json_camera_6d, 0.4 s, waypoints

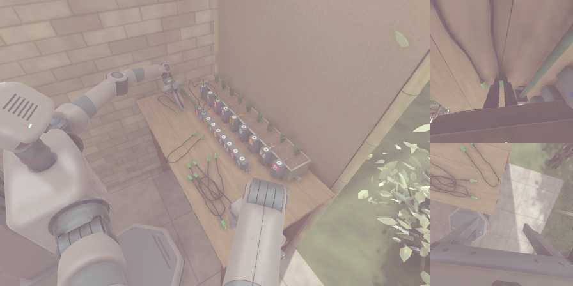R 95 284 590, 1 69 73, 59 58 -56, 128. L -218 -239 1423, 40 86 32, 72 -51 47, 12. Base. Camera 885, -1 -69 -73
{"right": {"position": [0.095, 0.284, 0.590], "rotation": [0.809, -0.433, 0.398, 0.588, 0.584, -0.560], "gripper": 0.128}, "left": {"position": [-0.218, -0.239, 1.423], "rotation": [-0.569, -0.041, 0.822, 0.720, -0.509, 0.473], "gripper": 0.012}, "base": [0.000, 0.000, 0.000]}

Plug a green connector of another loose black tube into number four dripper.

{"right": {"position": [0.095, 0.284, 0.590], "rotation": [0.809, -0.433, 0.398, 0.588, 0.584, -0.560], "gripper": 0.128}, "left": {"position": [-0.222, -0.254, 1.415], "rotation": [-0.560, -0.050, 0.827, 0.726, -0.511, 0.460], "gripper": 0.000}, "base": [0.000, 0.000, 0.000]}
